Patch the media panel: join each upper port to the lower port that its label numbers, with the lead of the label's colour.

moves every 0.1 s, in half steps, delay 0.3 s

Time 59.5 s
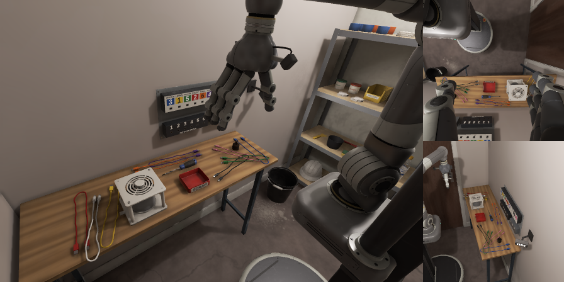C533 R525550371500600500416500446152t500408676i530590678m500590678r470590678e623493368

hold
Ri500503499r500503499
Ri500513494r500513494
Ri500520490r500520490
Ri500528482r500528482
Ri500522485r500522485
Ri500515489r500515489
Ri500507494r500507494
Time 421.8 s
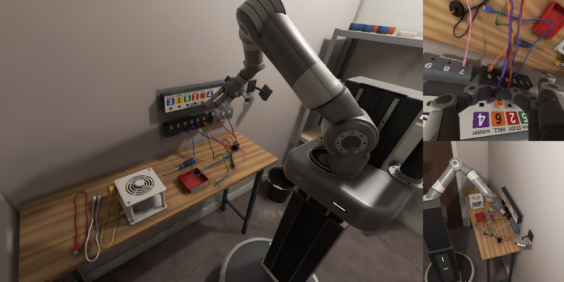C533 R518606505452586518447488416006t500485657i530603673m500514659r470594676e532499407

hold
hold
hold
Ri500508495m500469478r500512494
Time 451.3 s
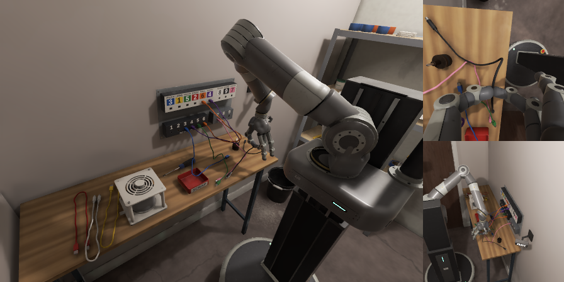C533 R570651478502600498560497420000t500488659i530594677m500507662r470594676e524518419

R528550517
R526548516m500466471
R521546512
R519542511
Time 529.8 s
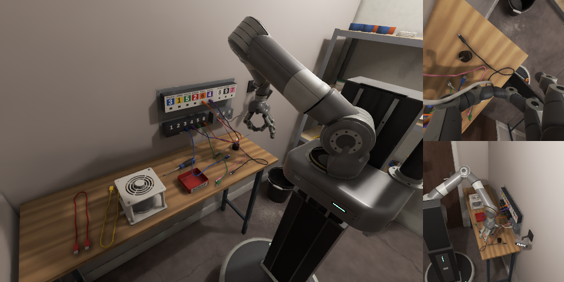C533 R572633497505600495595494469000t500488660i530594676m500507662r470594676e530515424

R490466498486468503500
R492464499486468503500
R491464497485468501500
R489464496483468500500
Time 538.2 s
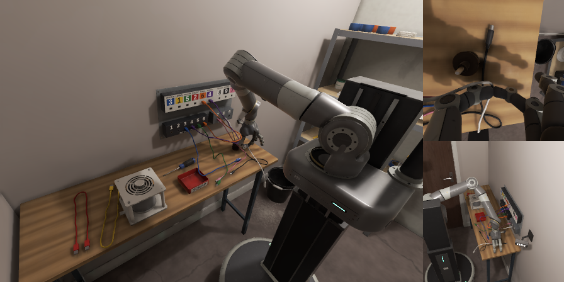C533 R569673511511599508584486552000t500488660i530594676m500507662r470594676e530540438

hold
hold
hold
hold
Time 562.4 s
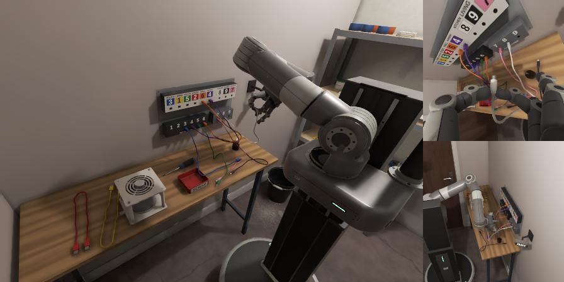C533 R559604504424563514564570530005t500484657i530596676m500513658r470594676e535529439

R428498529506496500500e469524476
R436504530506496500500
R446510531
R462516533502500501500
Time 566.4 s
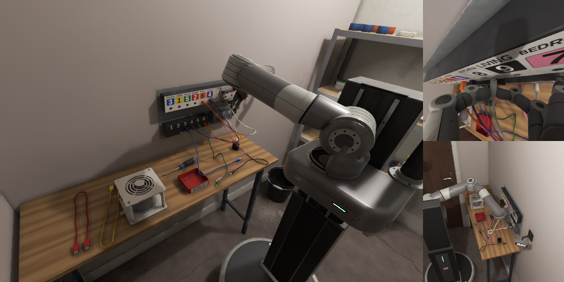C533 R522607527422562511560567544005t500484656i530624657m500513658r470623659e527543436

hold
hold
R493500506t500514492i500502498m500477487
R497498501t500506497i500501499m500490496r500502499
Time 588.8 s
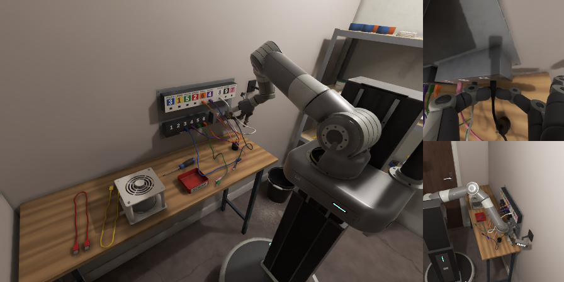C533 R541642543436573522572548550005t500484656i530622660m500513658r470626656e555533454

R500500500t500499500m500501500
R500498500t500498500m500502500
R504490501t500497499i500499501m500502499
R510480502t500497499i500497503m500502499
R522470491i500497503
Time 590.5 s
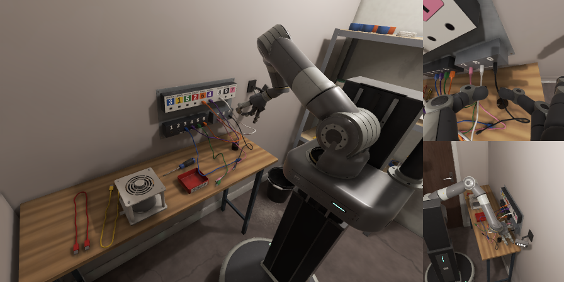C533 R554629534436573522572549550019t500478657i530625657m500520660r470625657e558520450

R517486470508510473500t500505498i500497503m500492496r500495504
R523478455513514460500t500502500i500499500m500497499r500499501e435442421
R530476447514518452500t500505498i500497503m500492497r500495504e443424400
R536476443511520447500t500501500i500501499m500500501r500502499e448426391
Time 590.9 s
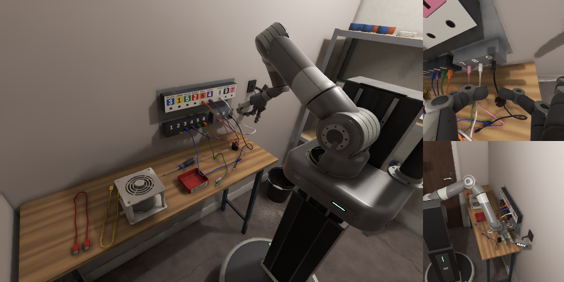C533 R556628532441577525576543549017t500479657i530625657m500519660r470624657e555518448

R536476443509520446500t500499501i500502498m500503502r500502498e455438392
R532476442507520447500r500503497e457454397
R529480438503522450500i500503497e453476402
R517490425497530467500i500503497r500505496e446498410
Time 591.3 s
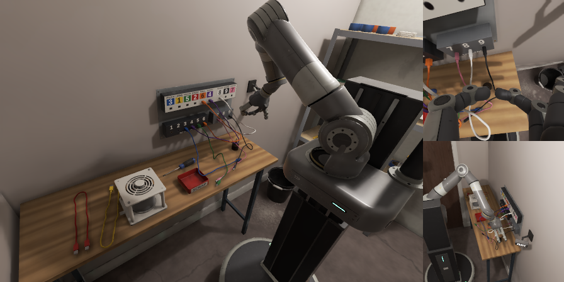C533 R563623521475589538591508540008t500482656i530623659m500513658r470623659e543504428

R502502409490538488500r500505496
R493514397485544505500
R488522395486546516500i500503497
R482526398489546519500
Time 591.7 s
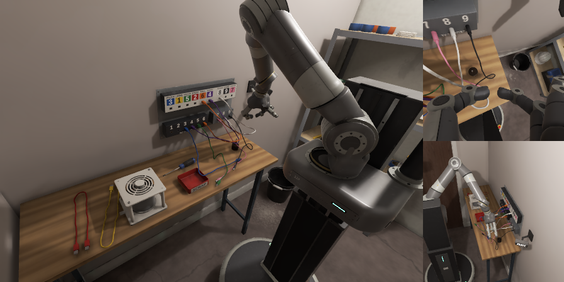C533 R568620505508592539596482521014t500480658i530621660m500517660r470621660e534497407

R477532400491544518500i500503497
R469546410499538515500i500503497
R464558425505530510500i500503497
R459566438511524506500i500503497
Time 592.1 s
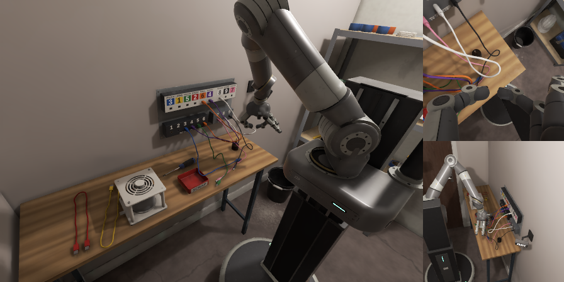C533 R565625483508596528599495489014t500480658i530619662m500517660r470625657e529496394

R457572448515522501500i500503497e461538468
R458574452513520499500e443562458
R460576459514518497500
R467576479514512497500
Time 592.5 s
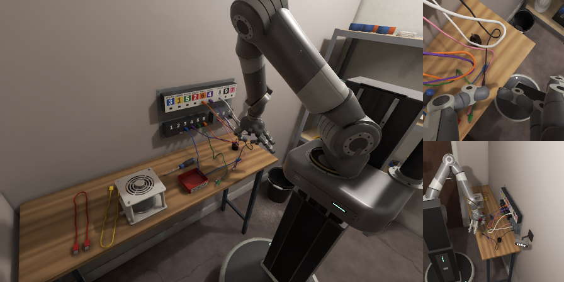C533 R557638467508594532594503466014t500480658i530617664m500517660r470625657e526497387

R476576502512508496500i500506495
R484572520510504497500
R489564530508502496500
R493554531507500498500i500505496
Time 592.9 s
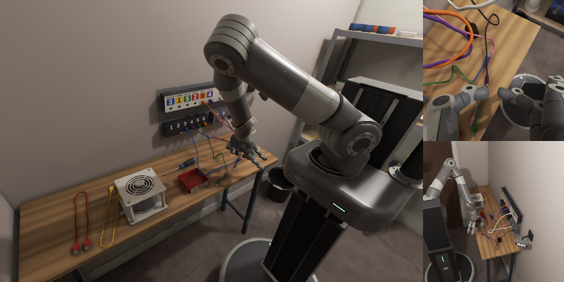C533 R549655461515590541590505456014t500480658i530615665m500517660r470625657e513514376

R494546528507500498500i500505496
R498528518i500505496
Ri500504496
Ri500503497
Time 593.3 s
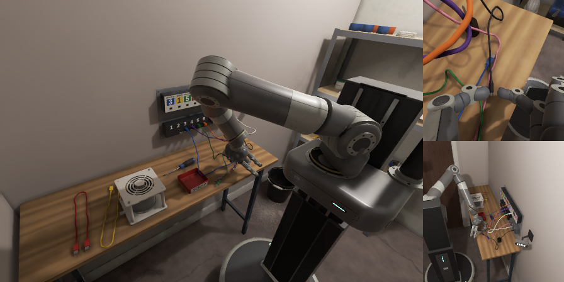C533 R547669467519587545589505454014t500480658i530619662m500517660r470625657e504535375

hold
hold
hold
hold
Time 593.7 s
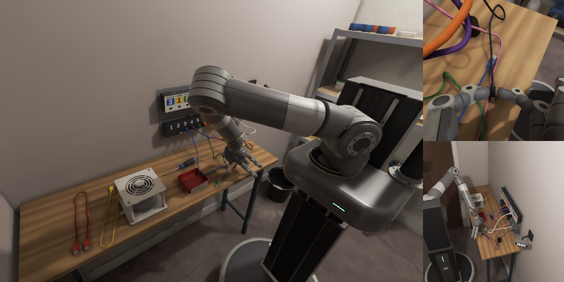C533 R547672469519586546589505454014t500480658i530624658m500517660r470625657e503541375

hold
R499498502
hold
R500500500
hold
R502502505500498500500
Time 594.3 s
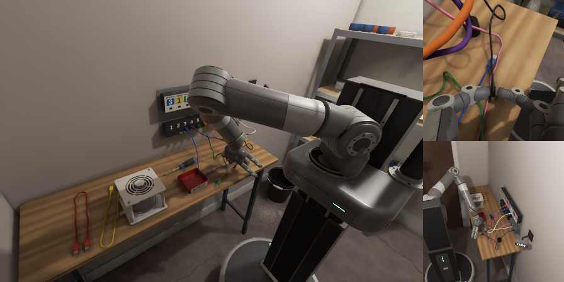C533 R546671469519586547589505454014t500480658i530625657m500517660r470625657e503540375

R510510525496494500500
R516516538494492500500
R517522536496494500500
R509524527497496501500
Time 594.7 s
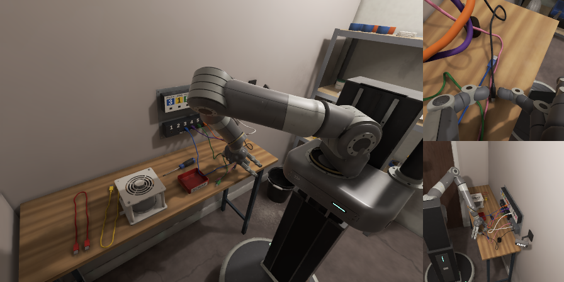C533 R547672470518587546589505455014t500480658i530625657m500517660r470625657e503541375

R507526515498498499500
R504522508
hold
R500502500
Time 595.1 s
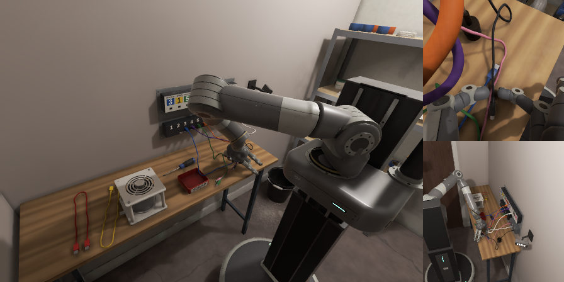C533 R550677477516588544591504459014t500480658i530625657m500517660r470625657e502548383

hold
hold
Rt500505500m500495500
hold
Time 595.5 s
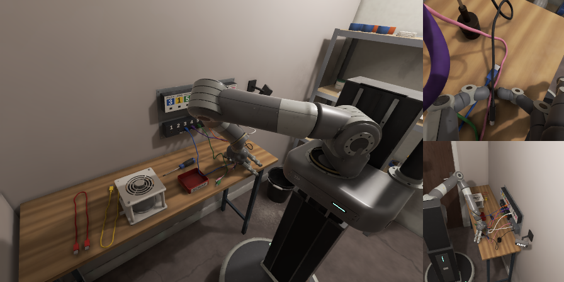C533 R550679478517588544591503459014t500480658i530625657m500517660r470625657e502551385

hold
Rt500504500m500495500
Rt500503500m500495500
Rt500504500m500495500
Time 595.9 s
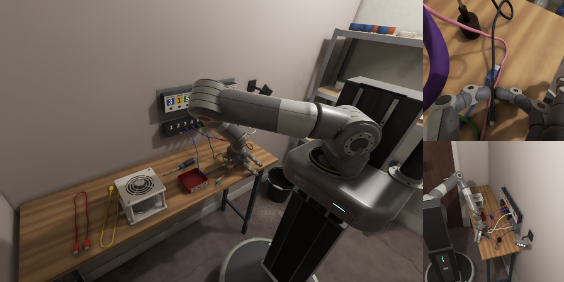C533 R550679478517588544591503459007t500484658i530625657m500514660r470625657e502551385

Rt500504500m500495500
Rt500505500m500495500
Rt500502499m500497499
Rt500507495i500498502m500488493r500498501
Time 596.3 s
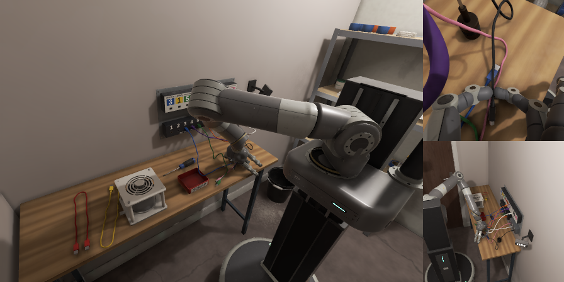C533 R550679478517588544591503459000t500486658i530625657m500510661r470625657e502551385

Rt500515490i500493506m500477484r500495504
Rt500521485m500468474r500493506
Rt500521485i500492506m500468474r500492506
Ri500492506r500492506
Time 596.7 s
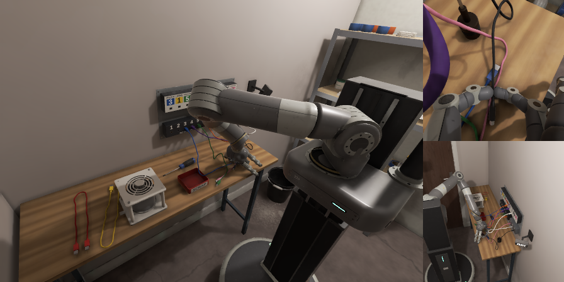C533 R550679478517588544591503459000t500487659i530624658m500509661r470623658e502551385

Ri500492506m500468474r500492506
Ri500492505r500492505
Ri500492505r500492505
Rt500518487i500492505m500471478r500492505
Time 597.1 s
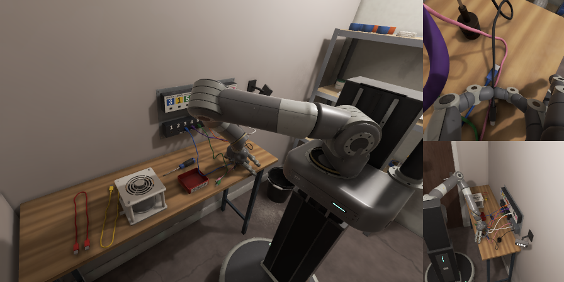C533 R550679478517588544591503459000t500489658i530614665m500509661r470614665e502551385

R498500499i500492505m500470477r500492505
R495494490t500520485i500492505m500468474r500492505
R496488477500498500500i500494503r500492505
R506486466499490502500i500497501r500492505
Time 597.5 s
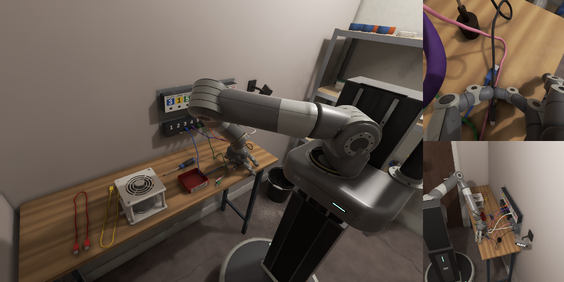C533 R550679477517588544591503459000t500488658i530605672m500508661r470611667e502551385

R516486461499482502500t500519486m500469476r500492505
R523486466499480502500t500516489i500497501m500473481r500491504
R521488472497482501500t500513491i500495502m500478485r500493503e498522470
R514494484498490499500t500510493i500494502m500483489e499510485
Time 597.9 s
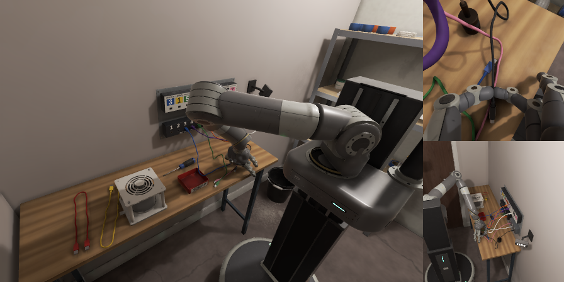C533 R551677472514589544593503464000t500489658i530597675m500508661r470603673e501551379

R504500495500496500500i500497501r500497501e498502493
Rr500498501
R500500500i500502499r500499500
Rt500511493
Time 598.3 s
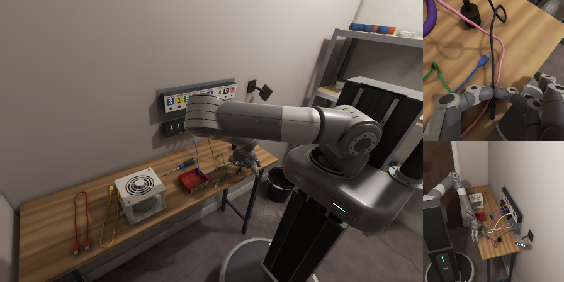C533 R554675467509589545596504474000t500488659i530592677m500509661r470595676e501556371

Rr500501500
R502500501
R516502502500494500500r500501500
R537502503498484499500
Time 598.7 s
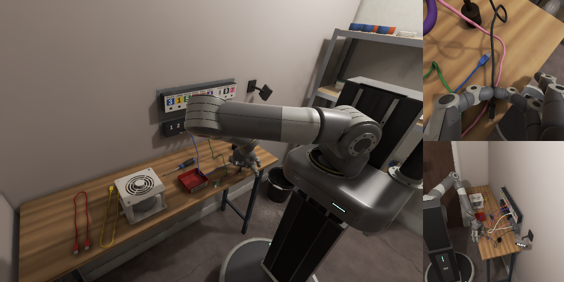C533 R554675467509589545597504474000t500488659i530593676m500509661r470593677e501556371

R549502505497480501500m500482488
R553504507497478501500t500513492i500501500m500480487
R552504509498476499500t500515490m500477484
R552504509496476499500t500517489m500474481
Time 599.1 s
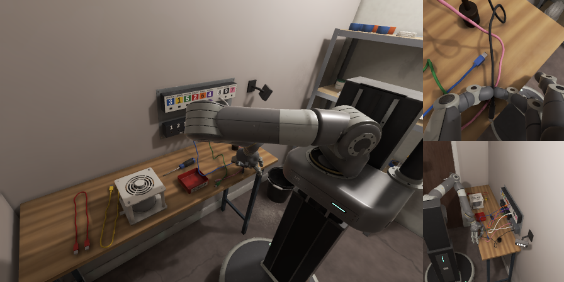C533 R559675467505589544598503482000t500488659i530594676m500509661r470594677e501561372

R552504510494476498500t500518487m500471478
R551506512492476497500t500520485m500469475
R547506511492476497500t500521485m500468474
R544506508492476497500
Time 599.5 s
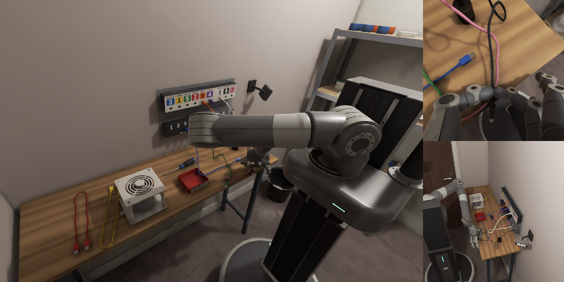C533 R571676469498591542600502500000t500488659i530595676m500508661r470594677e502572381

R538506501491478497500
R530508494489482496500
R521510491488486498500
R517510487488488498500t500520485i500499500m500468475
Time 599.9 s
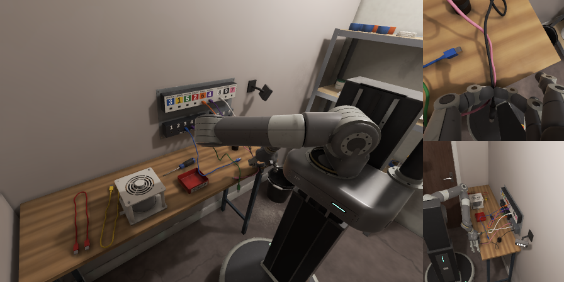C533 R581678471493593536598500518000t500489658i530595676m500508661r470594677e506581395

R512506492492492497500t500517488i500497501m500473480r500497501
R505502498496498499500t500514491i500493503m500477485r500494502
Rt500511493i500495502m500482489
Rt500510493i500499501r500499500
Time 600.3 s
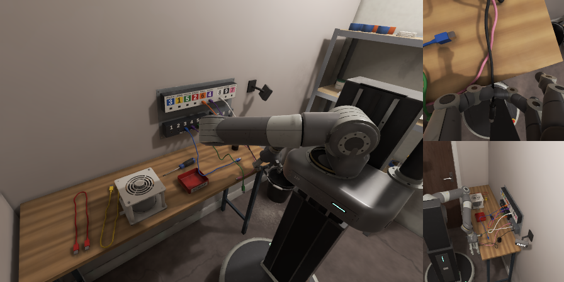C533 R585680469492596527596500529000t500489658i530594676m500508661r470594677e509585403

Rt500511493i500502499r500502499
Ri500504499r500504499
Ri500503499
Rr500502499
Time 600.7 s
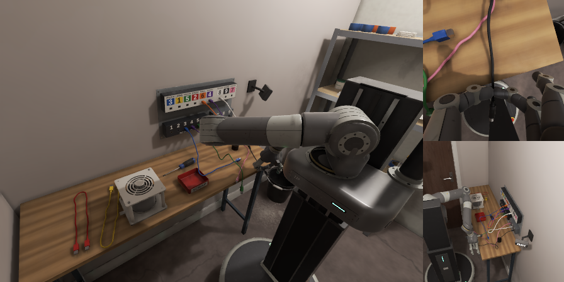C533 R586680469492596526596500529000t500488659i530590678m500509662r470590678e509585403

Ri500501499r500501499
hold
hold
Rt500509494i500505498m500485490r500504498
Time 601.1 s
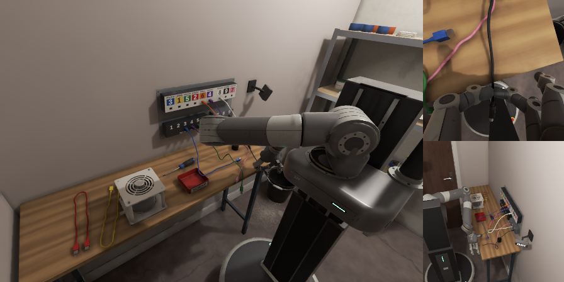C533 R586680469492596526596500529000t500488659i530593677m500509662r470593677e509585403

Rt500500497i500515492m500497495r500516492
Rt500491499i500522487m500509498r500520489
Rt500489499m500513498r500522486
Rt500488500i500516489m500514500r500518487
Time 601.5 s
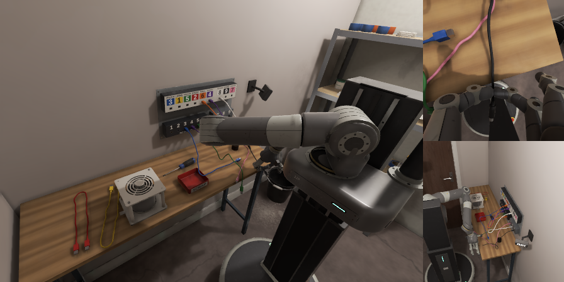C533 R586680469492596526596500529000t500488659i530596676m500509662r470596675e509585403

Rt500493500i500511492m500508501
Rt500497500i500508494m500502501
hold
Rm500499500
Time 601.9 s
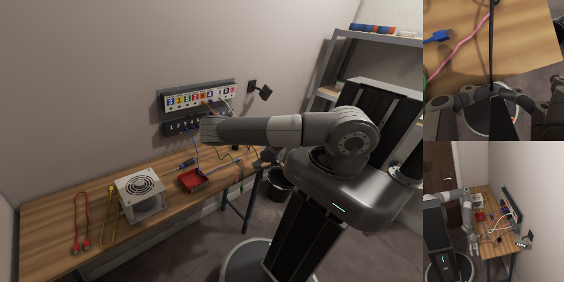C533 R586680469492596526596500529021t500477658i530620661m500521660r470622660e509585403

hold
hold
hold
hold
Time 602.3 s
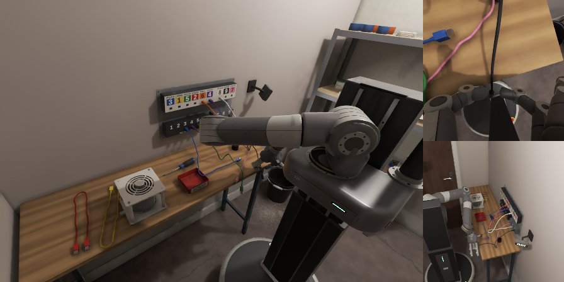C533 R586680469492596526596500529023t500476658i530624657m500522660r470625657e509585403

hold
hold
hold
hold
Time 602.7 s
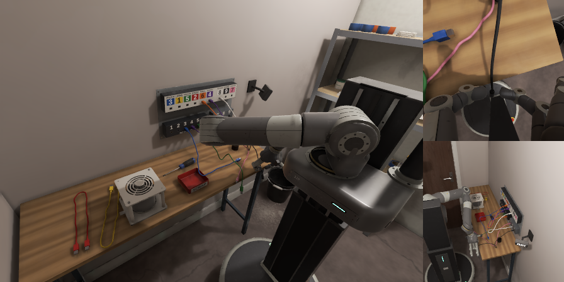C533 R586680469492596526596500529023t500476658i530625657m500522660r470625657e509585403

R505512487502490505500
R508524473504484508500e513528511
R508532477504486508500e515548499
R505532487502490505500
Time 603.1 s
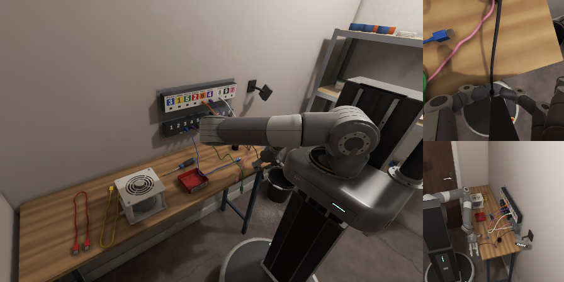C533 R585680468491596527595501530023t500476658i530625657m500522660r470625657e509585403

R501532496e510518508
R499526502e505502510
R500514500e502498507
hold
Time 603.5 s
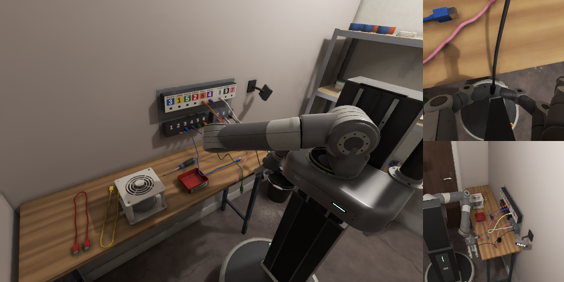C533 R587687464484595527592504539023t500476658i530625657m500522660r470625657e512593404

R498500499
hold
hold
hold
